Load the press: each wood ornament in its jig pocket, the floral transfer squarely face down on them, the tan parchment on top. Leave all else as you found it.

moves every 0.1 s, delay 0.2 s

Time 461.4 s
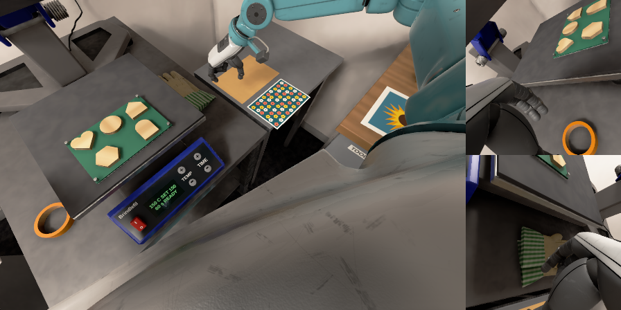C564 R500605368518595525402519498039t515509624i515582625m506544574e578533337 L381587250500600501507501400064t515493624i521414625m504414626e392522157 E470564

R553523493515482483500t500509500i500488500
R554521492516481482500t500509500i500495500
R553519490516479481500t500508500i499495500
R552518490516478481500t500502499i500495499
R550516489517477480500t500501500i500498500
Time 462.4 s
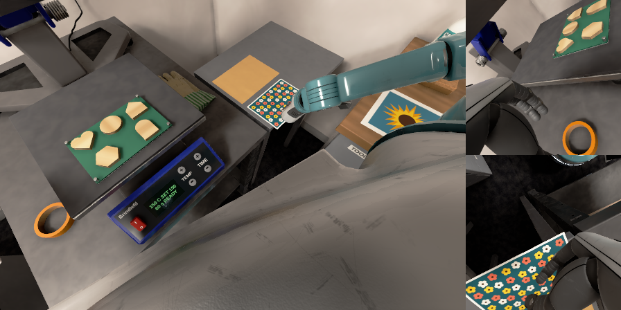C564 R554624360516540590458586470008t515530624i516561625m506544574e609541316 L381587250500600501507501400064t515493624i521414625m504414626e392522157 E470564

R518524492514476483500e501510496
R514536498510482488500i500501500
R511537502505490494500
R506528504502496498500
R503515503
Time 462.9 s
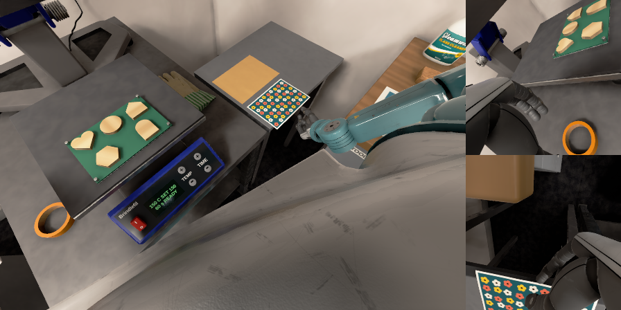C564 R563636356483515597498599485009t515529624i515564625m506544574e612546312 L381587250500600501507501400064t515493624i521414625m504414626e392522157 E470564

R501505501
hold
hold
R496500506
R491500511t500502500i500497500
R488500513t500504500i501495500
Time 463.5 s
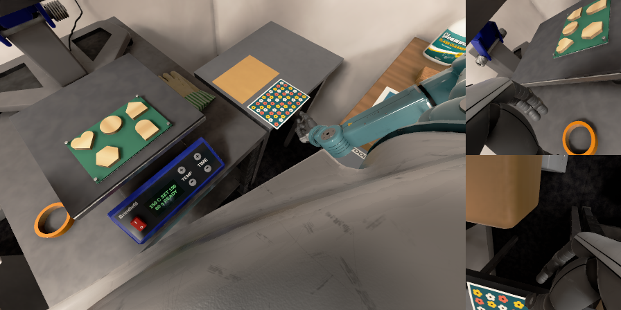C564 R565642357481514597499599485010t515529624i515564625m506544575e609551314 L381587250500600501507501400064t515493624i521414625m504414626e392522157 E470564

R489500513t500504500
R491500510t500504500i501495500
R494500506t500504500i500495500
R497500503t500504500i500495500
R499500502t499504500i500495500
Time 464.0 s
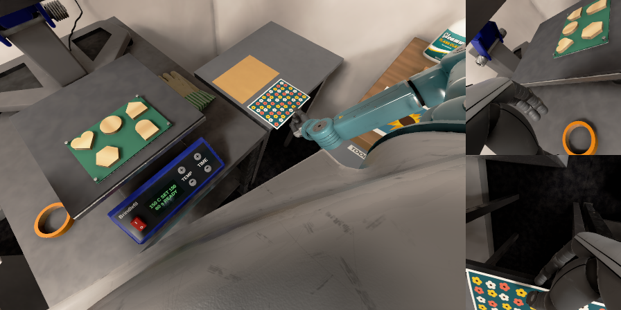C564 R560642363481514597499599485003t516533624i516559626m506544574e606552317 L381587250500600501507501400064t515493624i521414625m504414626e392522157 E470564

Rt500504500i501495500
Rt500504500i501495499
Rt500504500i501494498
Rt500505500
Rt500506500
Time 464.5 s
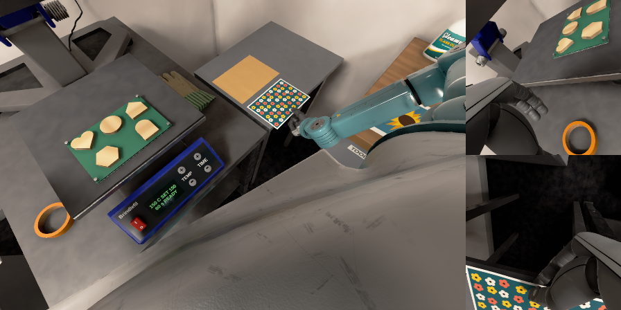C564 R559642365481514597499599485000t515538624i517553626m506544574e605552318 L381587250500600501507501400064t515493624i521414625m504414626e392522157 E470564

R500499500t500504499i500498500
R500492500t501508497i501493498m500500498
R499483500t501509496i501491497m500500497
R496472501t501509497m500500497
R491462503m500500497
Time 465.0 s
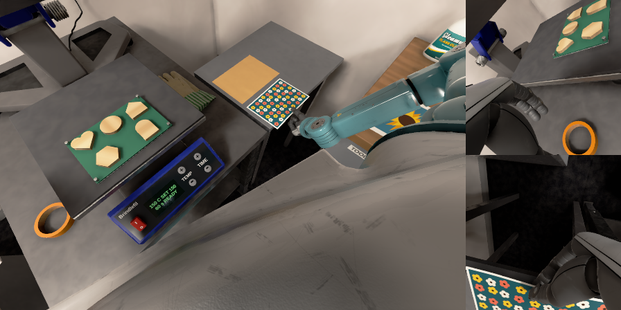C564 R559640364481514597499599485000t515539625i516552626m506544574e606551317 L381587250500600501507501400064t515493624i521414625m504414626e392522157 E470564

R483453505m500500497
R476447508500501501500m500500497
R468448512500502506500m500500497
R461453515500504512500m500500497
R458458516500508520500m500500497
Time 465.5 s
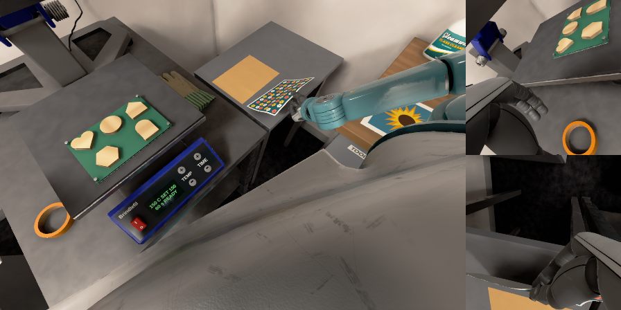C564 R552619367482515597498599485000t514540625i516552626m506544569e612543313 L381587250500600501507501400064t515493624i521414625m504414626e392522157 E470564

R459462515500510527500m500500497
R459464512498511531500m500501498
R460465509496511533500
R459466506495510534500e488495513
R459466503493508534500e487496512
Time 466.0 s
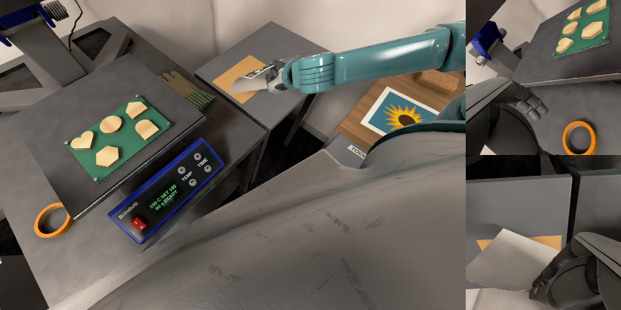C564 R530596374492511599458590486000t514540625i516552626m506544565e607542318 L381587250500600501507501400064t515493624i521414625m504414626e392522157 E470564

R459466500492507534500e487498511
R459468496490506533500
R459469493489505533500
R459470490487504533500
R459471487486502533500
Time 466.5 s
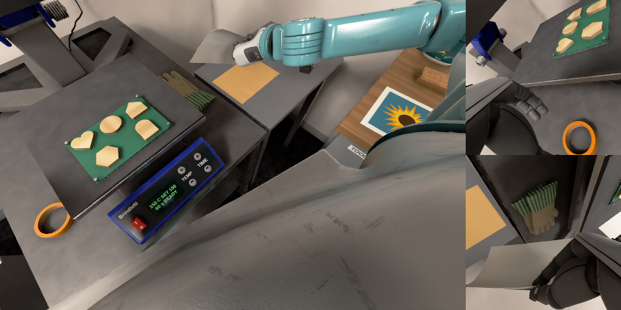C564 R508578375497523597411545487000t514540625i516552626m506545564e599540325 L381587250500600501507501400064t515493624i521414625m504414626e392522157 E470564

R459471485485501533500
R460474483484499532500
R460476481483498531500
R460479479482497530500e480514509
R461481477481495530500e478518507
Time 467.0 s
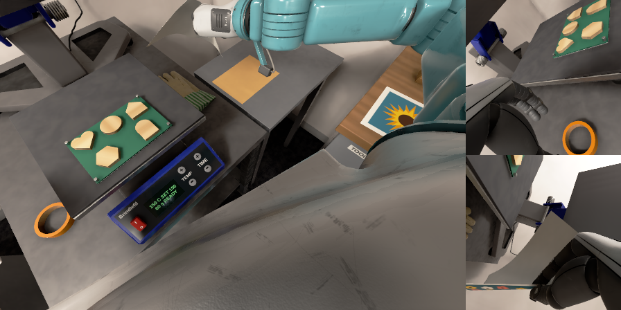C564 R485563367481543588402482488000t513540625i516552626m506545564e590544331 L381587250500600501507501400064t515493624i521414625m504414626e392522157 E470564

R461485475480493529500e477524505
R462489473480492528500e475532502
R463493471479491528500e473538497
R464497469478489527500 L500500502t500497500i500503500m500503500
R465501467478487525500 L503500512499501499500t500491500i500509500m500509500
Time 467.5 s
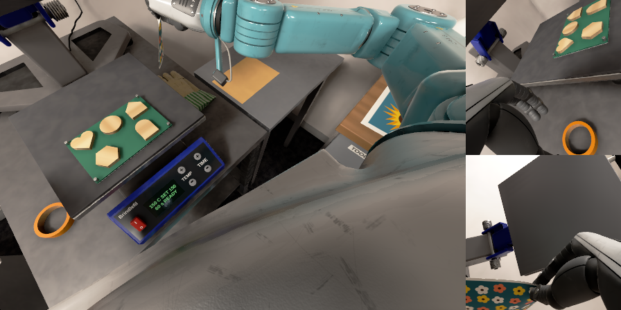C564 R462553353446553566428431496000t513540625i516552626m506545564e577555334 L381587250500600501507501400064t515493624i521414625m504414626e392521157 E470564

R465504466478486524500 L507499526498503499500t500488500i500512500m500512500
R465506466478485523500 L512496544498504499500t500488500i500512500m500512500
R465508465479485521500 L517492557497503500500t500490500i500512500m500513500
R463508463483487516500 L519488561t500490500i500512500m500513500
R462508462487489512500e458532462 L519487558500499501500t500490500i500507500m500506500
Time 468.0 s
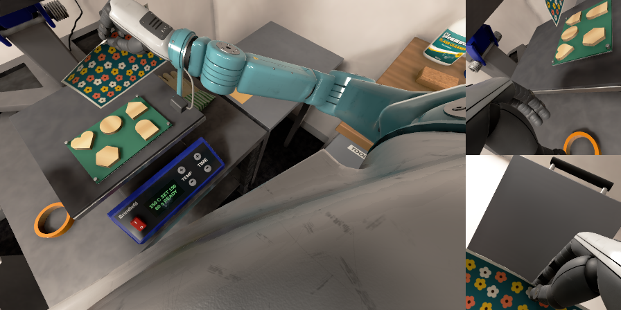C564 R442554334413540528464408519000t513540625i517552626m506545564e561582324 L384586261502600498503498400042t515482624i521426625m504425626e385529166 E470564

R469506467492493507500 L515500540500498501500t500491500i500505500m500506499
R479503476497497503500 L510513522t500498499m500503499
R490501487499499501500 L505512508501500501500t500496499i499506499m500505499
L502505502t499500500i500501500m499500500
Lt500497500i500502500m499500500
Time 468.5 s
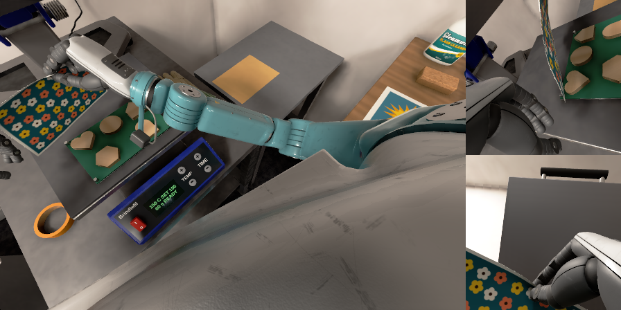C564 R424556315403526506478408533000t513540625i517552626m506545564e542597306 L392584285501600496504496400017t515470624i521437625m504438625e376547193 E470564

Lt500500501i500499500m500499500
Lt500498500i500501500m500501500
Lt500499500i500499500m501500500
hold
Lm500499500
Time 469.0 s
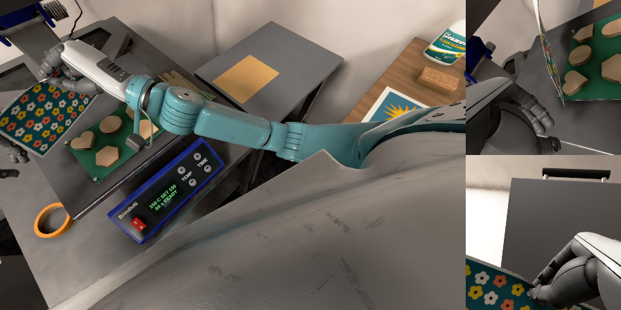C564 R424557314403525505478409534000t513540625i517552626m506545564e541598305 L392586286500600497504497400014t515468624i521440625m504439625e376548194 E470564

R500507499
R501516498
R504524497
R507528496501500500500
R511528493
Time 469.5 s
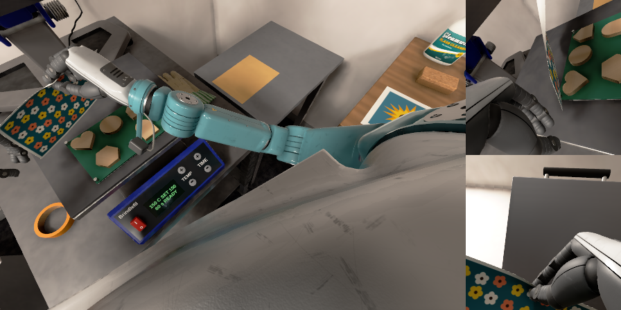C564 R424560314403525505478409534000t513540625i517552626m506545564e542600302 L392586286500600497504497400014t515467624i521439625m504438625e376548194 E470564

R516525490501501501500
R519522488
R520522488501501501500
R519523489501501501500
R518524490501502501500
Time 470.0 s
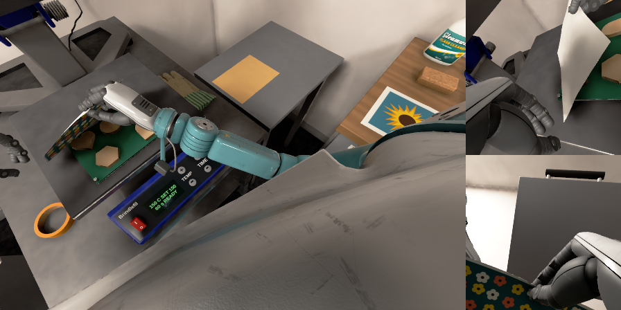C564 R431574309403525506479408533000t513540625i517551626m506545564e549608285 L392586286500600497504497400014t515467624i521439625m504438625e376548194 E470564

R516525491501502501500
R514527492501501501500
R512526494501501501500
R509523495501501501500e498498471
R505515497
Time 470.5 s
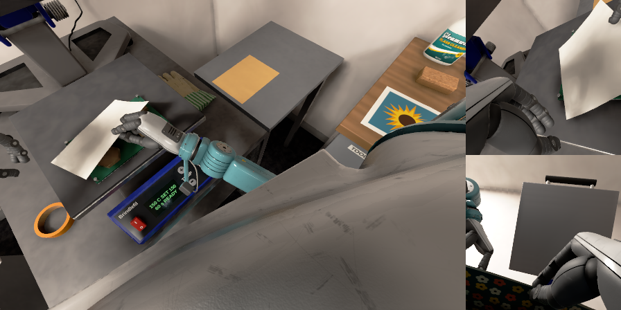C564 R440587304403522509481407531000t513540625i517551626m506545564e555611264 L392586286500600497504497400014t515467624i521439625m504438625e376548194 E470564

R502506499
hold
hold
hold
hold
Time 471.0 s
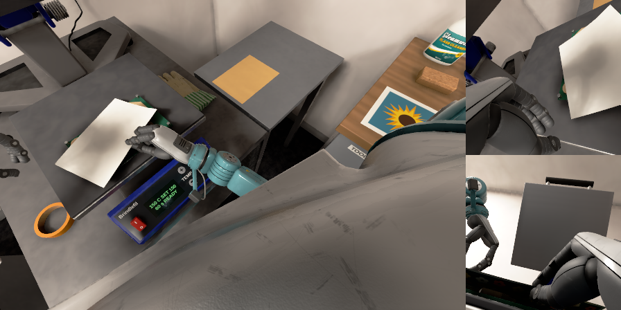C564 R443594303403521511483406530000t513540625i517551626m506545564e555610256 L392586286500600497504497400014t515467624i521439625m504438625e376548194 E470564

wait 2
Re502500503
Re506501511
Re510501517
Re510501519
Re509500518
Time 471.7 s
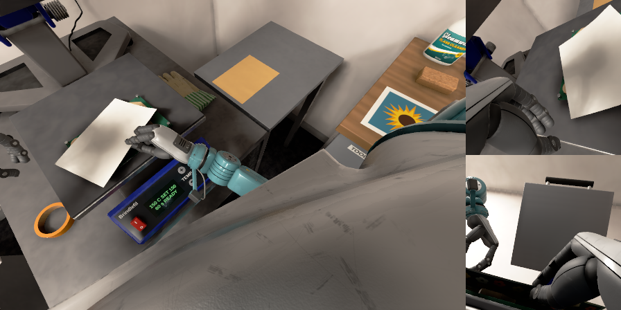C564 R443594303403521511483406530000t513540625i517551626m506545564e556610258 L392586286500600497504497400014t515467624i521439625m504438625e376548194 E470564

Re508500517
Re507499516
Re506499515
Re505498515
Re505498516
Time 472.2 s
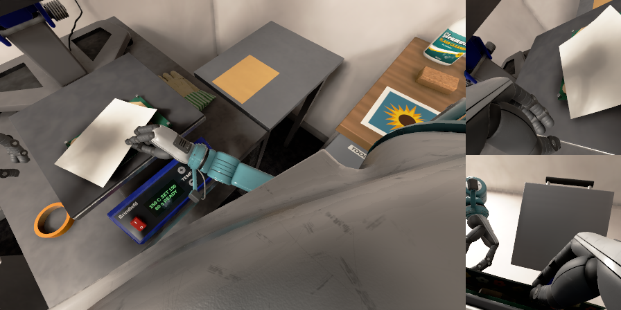C564 R443594303403522510482406530000t513540625i517551626m506545564e561610268 L392586286500600497504497400014t515467624i521439625m504438625e376548194 E470564

Re505498516
Re504498516
Re504497517
Re504496519
R500500500e504495521
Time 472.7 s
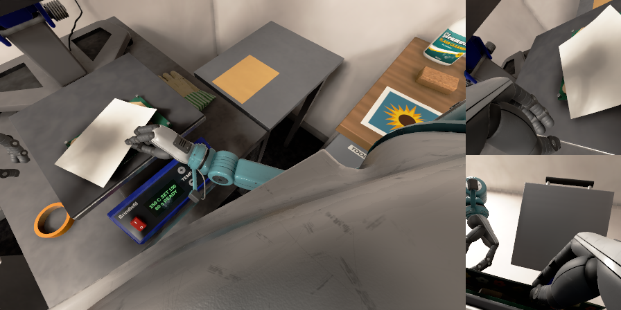C564 R443594303403522511482406530000t513540625i517551626m506545564e563609276 L392586286500600497504497400014t515467624i521439625m504438625e376548194 E470564

Re503494523
Re502492526
Re501490529
Re500488532
R500500500500501500500e498488528
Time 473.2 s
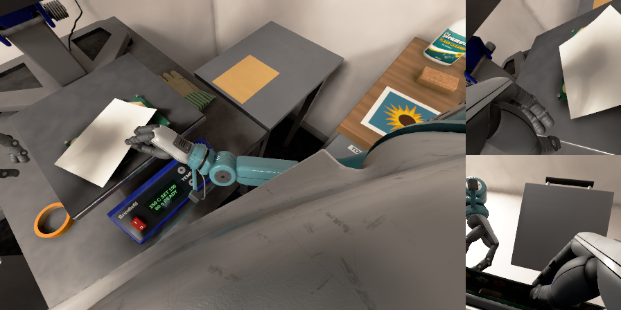C564 R443594303403521511483406530000t513540625i517551626m506545564e565606288 L392586286500600497504497400014t515467624i521439625m504438625e376548194 E470564

R500500499500503500500
R500500498500506500500
R500500497500511500500
R500500496500514500500
R500500496500516500500
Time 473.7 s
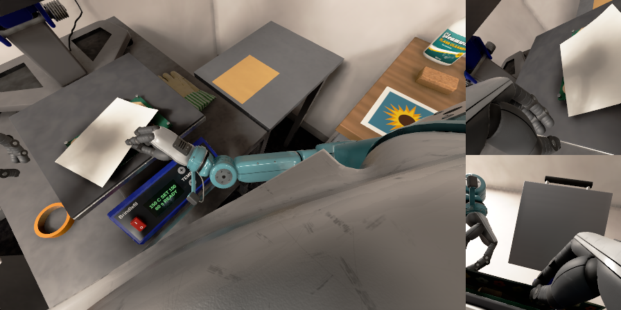C564 R443594303404521515484406531000t513540625i517551626m506545564e565603295 L392586286500600497504497400014t515467624i521439625m504438625e376548194 E470564

R500500497500515500500
R500500498500512500500
R501500499500508500500
R501500499500504500500
hold
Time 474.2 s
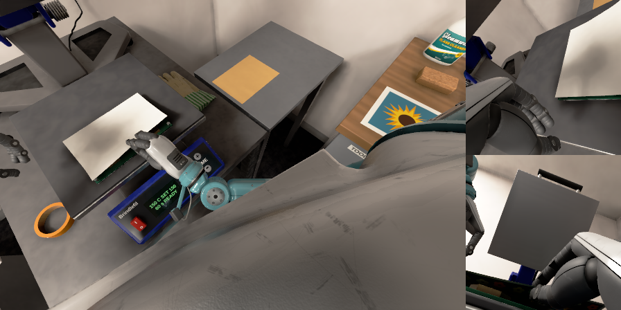C564 R443594302411521540493406534000t513540625i517552626m506545564e561609279 L392586286500600497504497400014t515467624i521439625m504438625e376548194 E470564

hold
R499500500500496500500 L506500508
R499500500500493500500 L515501517
L525502528e500511537
L533502536e503512549
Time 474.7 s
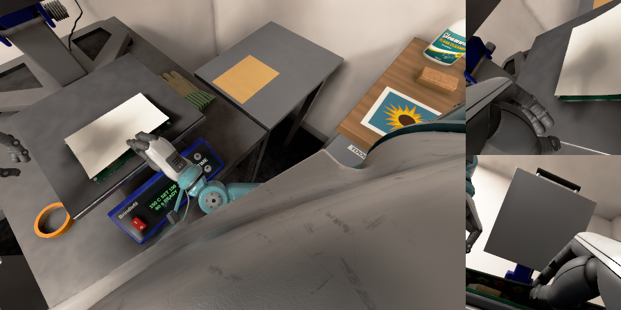C564 R444594302411521541493406534000t513540625i517552626m506545564e560609278 L393586287500600497504497400014t515467624i521439625m504438625e376549195 E470564

L538501541
L540502543
L539504543500499500500
L536507539
L526510528
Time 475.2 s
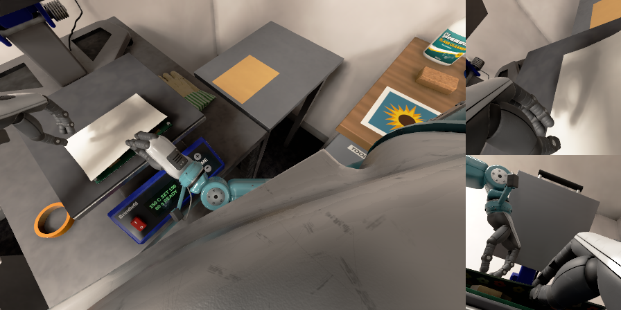C564 R443594302410521537492406534000t513540625i517552626m506545564e561609279 L411587306500600496504496400014t515467624i521439625m504438625e379556221 E470564

L515514516
L506513507
L502511502
L500508500
Ri501493498 L500506500
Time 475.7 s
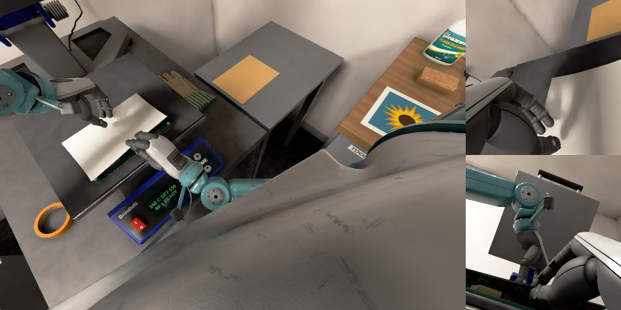C564 R443594302410522537492406534000t513540625i517552626m506545564e561609279 L423593320500600496505496400014t515467624i521439625m504438625e386560237 E470564

Rt502504498i500497499m500499502 L500504500
Rt502497499i499505500m500499506 L500503499
Rt502492500i499511500m500498508
Rt502493500i498514500m500499507
Rm500500505 Li500498501
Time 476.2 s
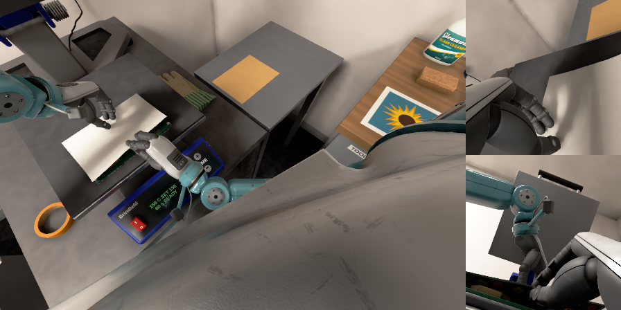C564 R443594302410521537492406534000t513538625i517550625m506544567e561609280 L423595320500600497505497400013t515467624i521440625m504438625e386562236 E470564

Ri499504500m500501502
hold
R501501500i500499500
R503500498
R505500495
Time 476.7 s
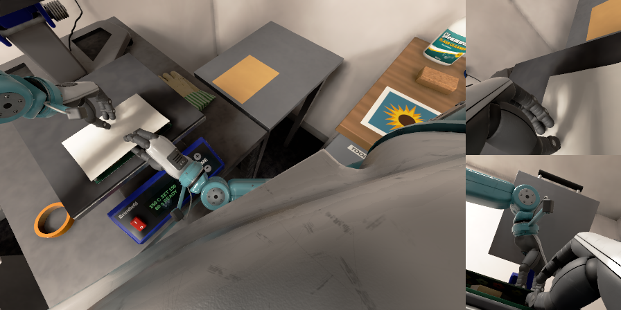C564 R443594302410521537492406534007t515531625i515563626m506544574e561609280 L423595320500600497505497400014t515467624i521439625m504438625e386562236 E470564

R508499492
R511498491t500498500i500502500 Li500497501
R516493497
R520487506
R526484522502500497500 L500500500
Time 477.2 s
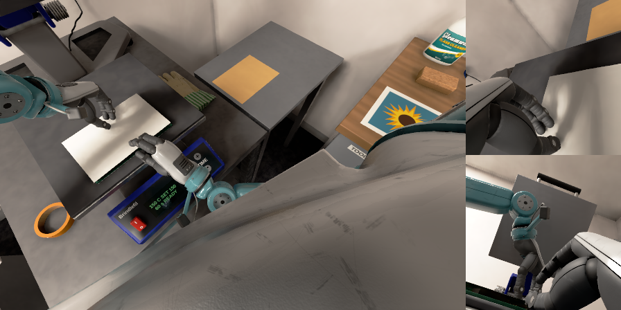C564 R448593299410522537492406534008t515530625i515563625m506544574e565609278 L423595320500600497505497400014t515467624i521439625m504438625e386562236 E470564

R530484536504501492500e532488515 L499496499
R523488541509502485500e526488516 L496490496
R514493538515502479500e518487524 L492485492i500501499
R510494537519501475500e517474554 L482486481
R509496540521500471500e518456576 L470490467
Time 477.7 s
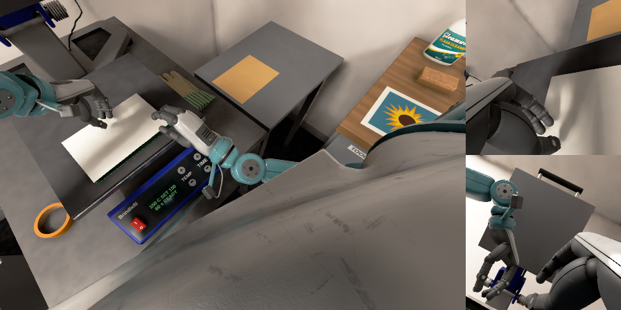C564 R461586314415532541476406525010t515529625i515564625m506544574e578604282 L422592319500600497505497400015t515467624i521437626m504438625e385560236 E470564

R510499543523499470500 L462494458i500501500
R511499543524497470500 L458496454e483484441
R512500543524494471500 L458496454
R513500544524492472500 L459496456
R513501540522491475500 L468498464
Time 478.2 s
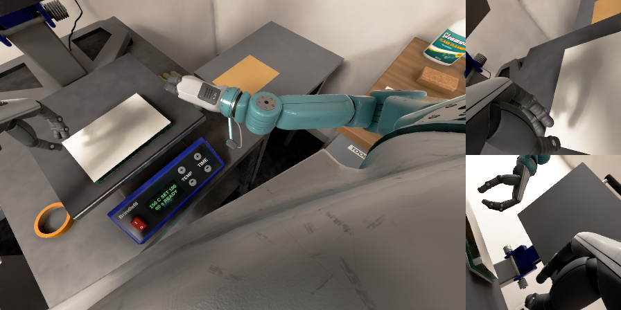C564 R467586337436551558431429486010t515529625i515564625m506544574e587581316 L404587299500600497505497400014t515467624i521439625m504438625e377555214 E470564

R511501534519491480500 L479498477
R511502530517491483500 L486499486
R515505534517490483500 L491500491
R521509541518488482500
R526513544516489480500
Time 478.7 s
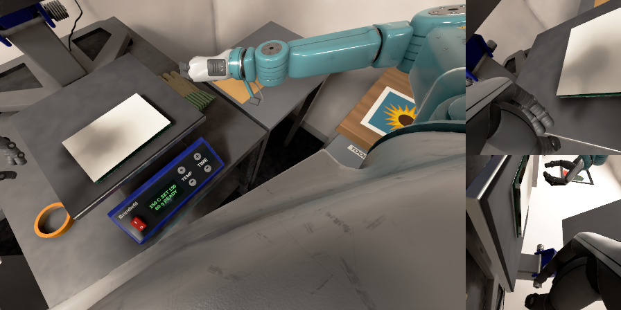C564 R474587357446550568416472453010t515529625i515564625m506544574e589551330 L390586284500600497505497400014t515467624i521439625m504438625e376547192 E470564

R529516545511494480500
R529519541509495476500e480460509
R528521535510494470500e471456510
R529522532510493466500e467464509
R530523528509491465500e468478508
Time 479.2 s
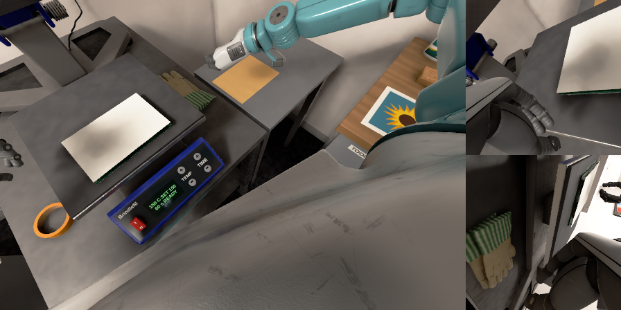C564 R489595379454553572424519438010t515529625i515564625m506544574e585530334 L390586283500600496505496400014t515467624i521439625m504438625e376546191 E470564

R532526526507489465500e472493508 L500500500
R531526525505488465500e474505508 Le500500500
R530527523503486465500e474516508
R530528523501485466500e473524508
R529532522500486471500e474532507
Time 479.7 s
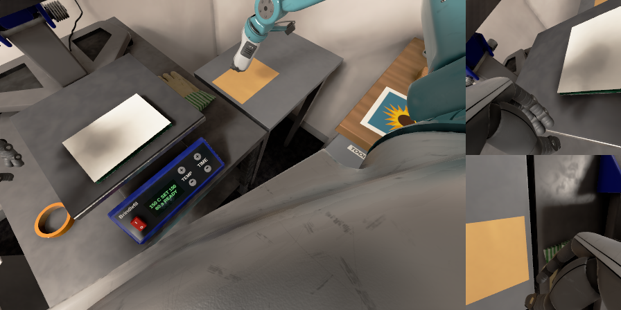C564 R507609395477564574466566433010t515529625i515564625m506544574e571522338 L390586284500600496505496400014t515467624i521439625m504438625e376546191 E470564

R527539520499489478500e477540505
R520538514499494486500e483540502
R511534506499498494500
R503524501
R500511500
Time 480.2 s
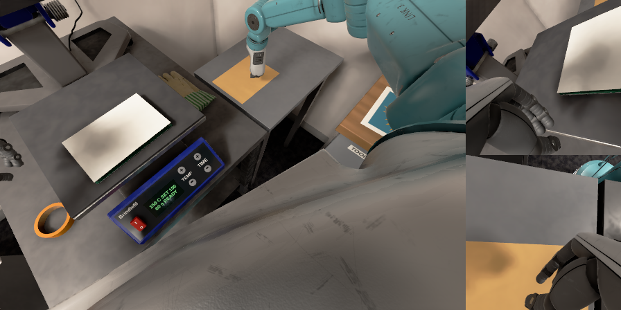C564 R522626405492571570508571430010t515529625i515564625m506544574e559539340 L390586284500600496505496400014t515467624i521439625m504438625e376546191 E470564

hold
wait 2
R500501500
R500506500
R500512500
R500514499
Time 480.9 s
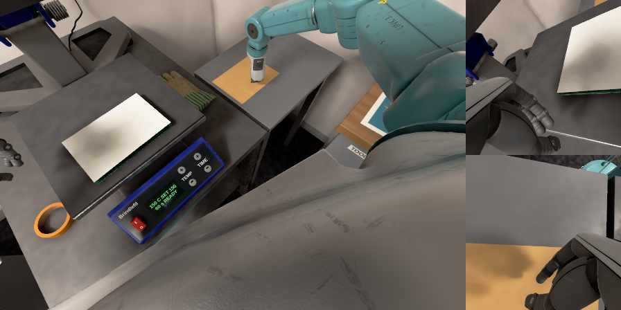C564 R522630406492571570508571430010t515529625i515564625m506544574e557544340 L390586284500600497505496400014t515467624i521439625m504438625e376546191 E470564

R501511500
R502508499
R503504497
R507502493
R513501488
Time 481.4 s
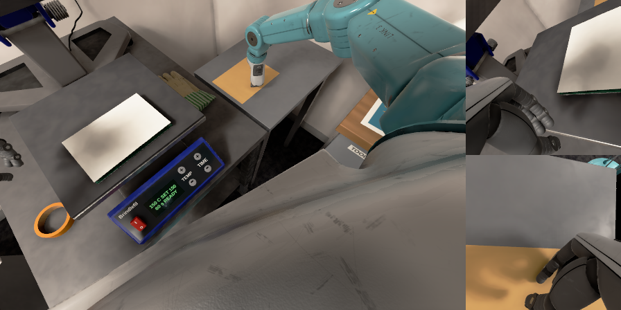C564 R523636405492571570508571430009t515529625i515563625m506544574e556548340 L390586284500600496505496400014t515467624i521439625m504438625e376546191 E470564

R520501482i499503501
R526501477i499504501
R529501473e541493492
R530501472i499505501e543498488
R530501472e541498486
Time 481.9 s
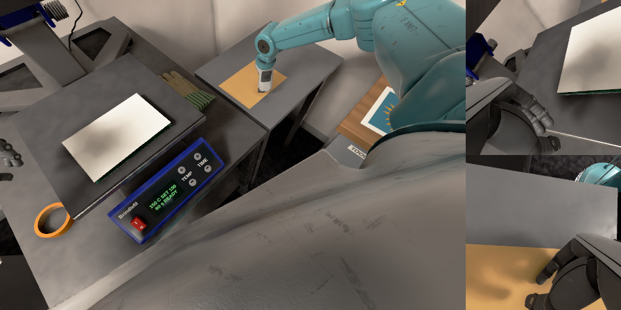C564 R531637398492571570508571430009t515529625i515562625m506544574e568544339 L390586284500600497505497400014t515467624i521439625m504438625e376546191 E470564

R530501472i499506501e536496486
R529501473
R528501474
R523502479i499506501e527502483
R517502486
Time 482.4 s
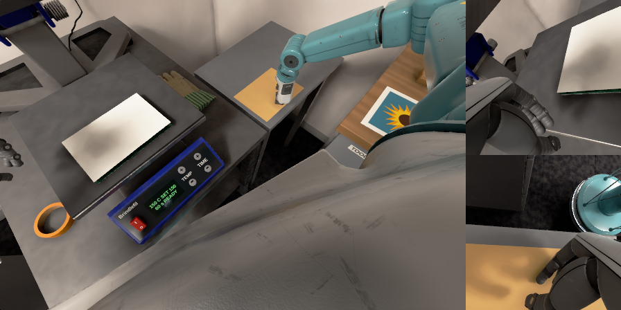C564 R547636383491571570508571430009t515529625i515563625m506544574e589541332 L390586284500600497505497400014t515467624i521439625m504438625e376546191 E470564

R510501493i499507501
hold
R501498500
R500493500i499507501
R500486501
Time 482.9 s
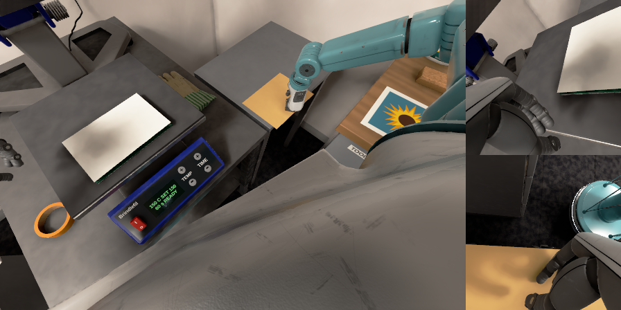C564 R554636376491571570508571430009t515529625i515563625m506544574e598542326 L390586284500600497505497400014t515467624i521439625m504438625e376546191 E470564

R501482500501500500500i500499500
R508487491504499501500i500496499
R517494482509499502500i500495499
R526499472515499503500
R530500465521499504500i500498500
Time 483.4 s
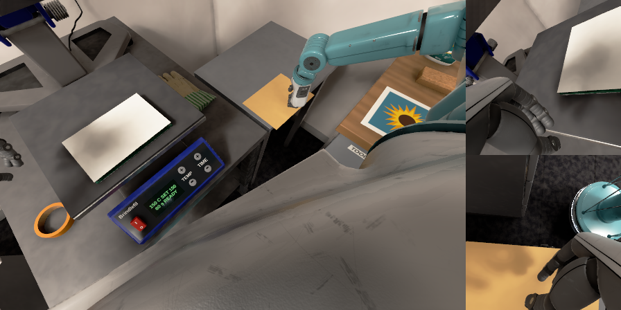C564 R555630374491569572508572432012t515529625i515568626m506544574e603540323 L390586284500600496505496400014t515467624i521439625m504438625e376546191 E470564

R525506470522498504500
R514516482521498504500
R507524491519498504500
R504526495518498504500
R500525498517498504500e484522517
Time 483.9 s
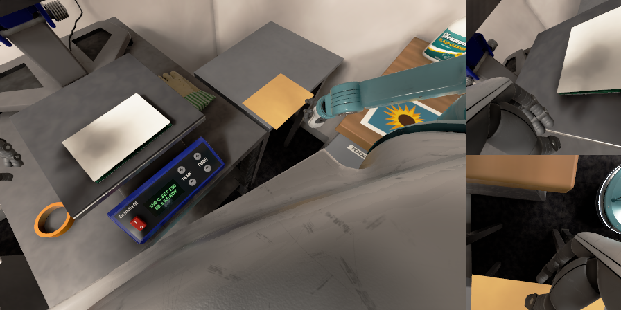C564 R568632361485540591504592461010t515529625i515564626m506544574e616540307 L390586284500600497505497400014t515467624i521439625m504438625e376546191 E470564

R497519500513499504500
R497510500507500502500
hold
R500500500500500500500
hold
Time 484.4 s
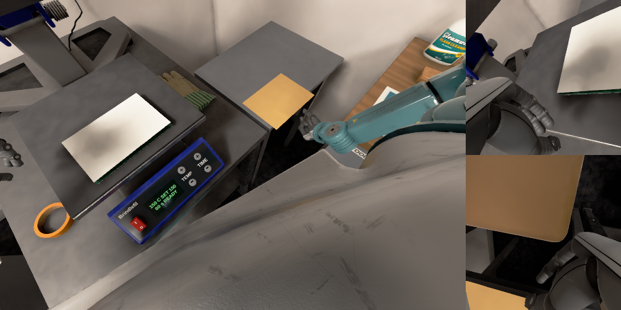C564 R568642360481514597499599485010t515529625i515564626m506544574e610549313 L390586284500600496505496400014t515467624i521439625m504438625e376546191 E470564

hold
R494500505
R488500510500501500500t500503500i500497500
R486500512500502500500t500506500i501494500
R487500511
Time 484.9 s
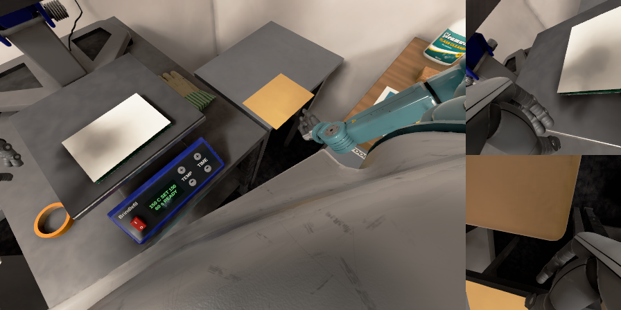C564 R567642361481514597499599485010t515529625i515564626m506544574e609549314 L390586284500600497505497400014t515467624i521439625m504438625e376546191 E470564

R489500508500501500500t500505500i501494500
R492500505t500505500i500494500
R496500503t500505500i500494500
R498500502t500505500i501494500
Rt500505500
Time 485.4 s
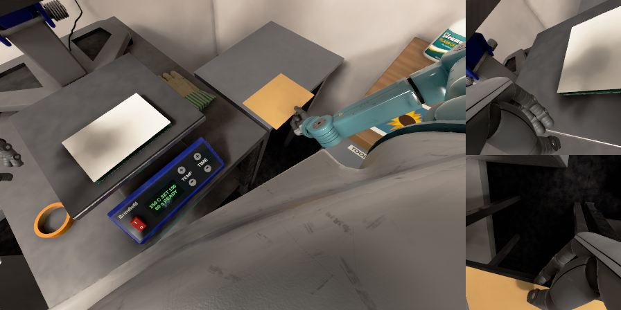C564 R561642365484514598498599485000t515536625i516557626m506544574e605551318 L390586284500600496505496400014t515467624i521439625m504438625e376546191 E470564

Rt500506500i501493498
Rt500508499
Rt500505498i500496499
Rt501509497i502492498m500500498
R500499500t501510496i502490497m500500497
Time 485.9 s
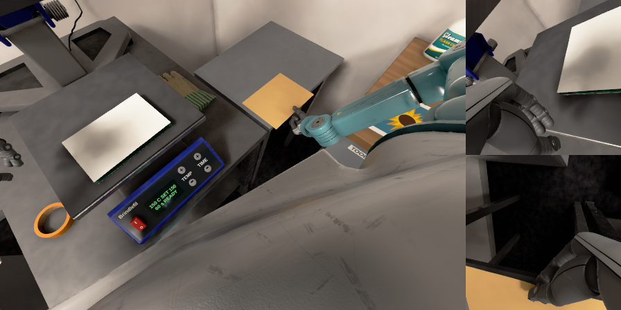C564 R560642366484514598498599485000t515539626i516552626m506544574e605552318 L390586284500600496505496400014t515467624i521439625m504438625e376546191 E470564

R500492500m500500497
R499483501m500500497
R494473504m500500497
R488464507m500500497
R481456512m500500497
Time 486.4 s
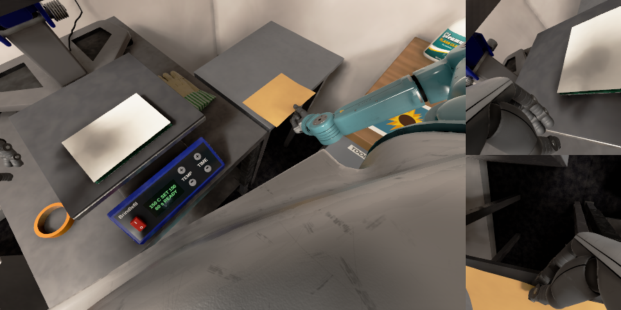C564 R560638366484515598499599485000t515539625i517551625m506544571e607549317 L390586284500600496505496400014t515467624i521439625m504438625e376546191 E470564

R475449516m500500497
R468449519500501502500m500500497
R463453520501502504500
R458459521501505510500t502511497m500501498
R455463522501508518500e478496522
